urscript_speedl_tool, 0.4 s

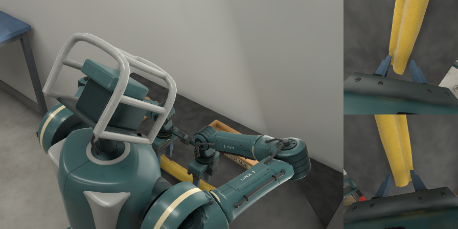R 108 1002 845, -1 100 0, 65 1 76, 50. L -24 1004 963, -1 100 0, -66 0 -75, 50. Base. Camera 1050, 0 64 77, 100 -1 0

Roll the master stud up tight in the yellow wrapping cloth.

speedl(in_tool([-0.001, -0.018, -0.029, 0.00, 0.00, 0.00]), a=5) # right
rq_move(139) # right
speedl(in_tool([0.000, 0.017, -0.030, 0.00, 0.00, 0.00]), a=5) # left
rq_move(139) # left
set_base([0.000, 0.000, 0.000])
